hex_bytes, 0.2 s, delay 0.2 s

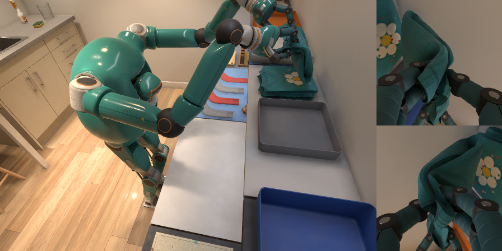R 297 313 626, 88 35 31, -40 91 9, 1, tips 0 -12 146, 12 6 147, -12 5 147. L 330 311 750, 67 35 -66, 40 -91 -8, 2, tips 0 12 145, 12 -8 148, -12 -6 147. Base. Camera 877, -5 71 70, 100 7 0

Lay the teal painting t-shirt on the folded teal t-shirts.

84C80088F8157FB7FAFFF80080080080080080080080080084D80688E7E37FE815FFF800800800800800800800800800800800800
